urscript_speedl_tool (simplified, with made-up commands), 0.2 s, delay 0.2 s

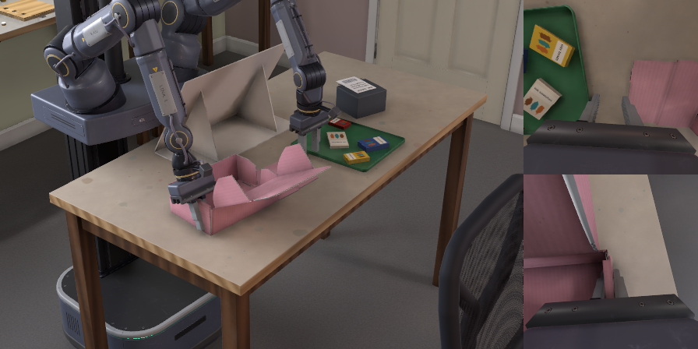R -146 1077 1640, 25 93 -27, -72 -1 -70, 10. L 130 1050 1976, 2 100 2, -72 3 -69, 40. Base. Camera 1897, 0 50 87, 100 0 0

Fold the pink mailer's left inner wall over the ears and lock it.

right: speedl(in_tool([0.000, 0.000, 0.000, 0.00, 0.00, 0.00]), a=5)
right: rq_move(236)
left: speedl(in_tool([0.000, 0.000, 0.000, 0.00, 0.00, 0.00]), a=5)
left: rq_move(162)
set_base([0.000, 0.000, 0.00])
